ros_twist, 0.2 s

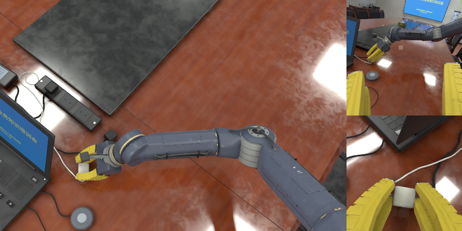R 716 -333 37, 61 29 -74, 44 -90 0, 32. L 530 74 269, -4 -99 -13, -95 -1 30, 110. Camera 496 -95 1206, 1 -41 -91, -94 -32 13

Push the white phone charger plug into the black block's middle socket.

right_twist: {linear: {x: 0.002, y: 0.000, z: 0.050}, angular: {x: 0.00, y: 0.00, z: 0.00}}
right_gripper: {position: 0.016}
left_twist: {linear: {x: 0.000, y: 0.000, z: 0.000}, angular: {x: 0.00, y: 0.00, z: 0.00}}
left_gripper: {position: 0.110}
